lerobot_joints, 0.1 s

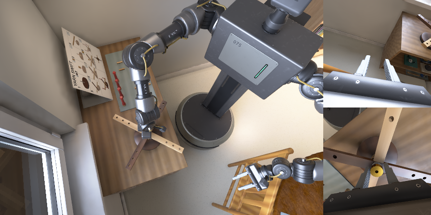R joints 96 11 -132 82 -50 11 -151, 570 -169 110, 0 -1 -100, 73 68 -1, 39. L joints 30 76 -67 126 -10 -31 -105, 466 341 150, 68 -31 -67, -42 -91 0, 41. Torso joints 794. Base. Camera 729 47 1142, -29 -23 -93, -67 75 2
{"right_j1.pos": 95.8, "right_j2.pos": 11.4, "right_j3.pos": -132.5, "right_j4.pos": 81.6, "right_j5.pos": -50.1, "right_j6.pos": 11.3, "right_j7.pos": -151.2, "right_grip.pos": 36, "left_j1.pos": 30.0, "left_j2.pos": 75.7, "left_j3.pos": -66.6, "left_j4.pos": 125.9, "left_j5.pos": -10.2, "left_j6.pos": -30.9, "left_j7.pos": -104.9, "left_grip.pos": 37, "t1.pos": 793.7, "forward.pos": 0.0, "left.pos": 0.0, "turn_left.pos": 0.0}

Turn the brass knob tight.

{"right_j1.pos": 95.7, "right_j2.pos": 11.3, "right_j3.pos": -132.4, "right_j4.pos": 81.4, "right_j5.pos": -50.2, "right_j6.pos": 11.3, "right_j7.pos": -150.9, "right_grip.pos": 19, "left_j1.pos": 30.0, "left_j2.pos": 75.7, "left_j3.pos": -66.6, "left_j4.pos": 125.8, "left_j5.pos": -10.3, "left_j6.pos": -30.8, "left_j7.pos": -104.9, "left_grip.pos": 37, "t1.pos": 793.7, "forward.pos": 0.0, "left.pos": 0.0, "turn_left.pos": 0.0}
